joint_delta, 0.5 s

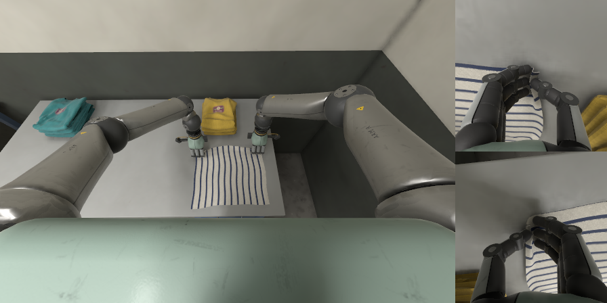R joints 77 13 -125 59 -53 9 -37, 574 -154 815, -5 0 -100, -100 1 5, 2, tips 0 -9 141, 23 12 144, 0 12 144, -23 11 144. L joints 61 19 -87 58 -72 -17 -54, 555 151 815, -5 0 -100, 100 1 -5, 1, tips 0 8 140, 23 -9 144, 0 -11 144, -23 -9 144. Torso joints 874. Base. Head 0 60. Camera 121 0 1584, 50 0 -87, 0 -100 0

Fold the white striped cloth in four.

R498504501508502493503498t500513495i500492498m500492498r500492498 L496505500510502496504499t500490497i500507499m500507499r500507499 E500499
